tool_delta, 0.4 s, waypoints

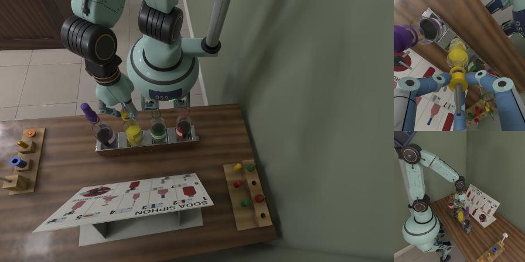R -159 549 328, 7 100 -3, 93 -6 37, 22, tips 0 -22 144, 17 8 144, -14 9 145. Base. Camera 811, 9 89 44, 99 -10 0

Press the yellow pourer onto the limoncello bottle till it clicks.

R500500496500500500497t500499500i501500500m500500500 B500500500
